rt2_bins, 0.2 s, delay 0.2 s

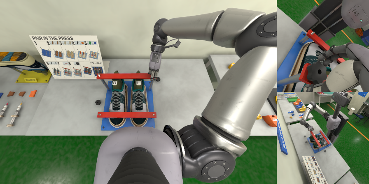R 405 -87 1026, 0 0 -100, -97 24 0, 51, tips 13 7 105, 20 71 105, 5 71 105, -9 34 55. Base. Head 0 66. Camera 111 -1 1442, 41 0 -91, 0 -100 0

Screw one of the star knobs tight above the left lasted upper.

0 128 128 128 128 128 128 126 127 132 128 128 124 128 128 124 129 128 128 128 128 128 128 128 128
